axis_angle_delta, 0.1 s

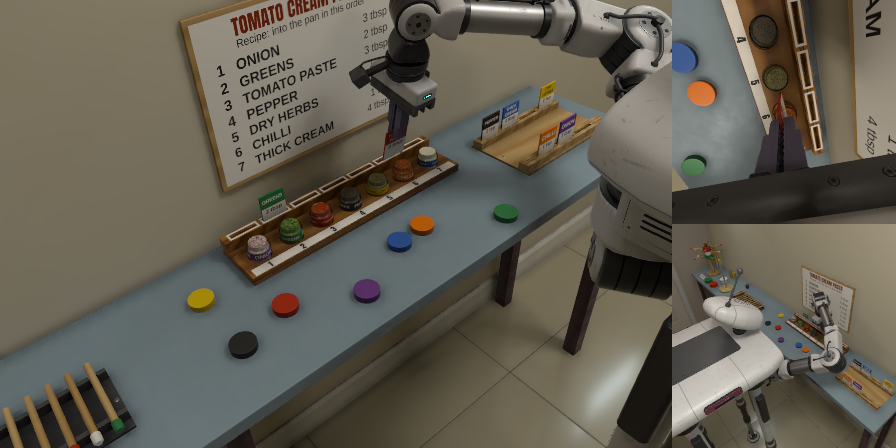R 682 26 858, 20 -1 -98, 98 0 20, 3. Base. Camera 16 618 1379, 65 -43 -63, -61 -79 -8

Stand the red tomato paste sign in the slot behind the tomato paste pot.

position: 1.4 5.3 -0.4; rotation: 0.06 -0.97 0.24 2.1; gripper: 0.6
base: 0.0 0.0 0.0
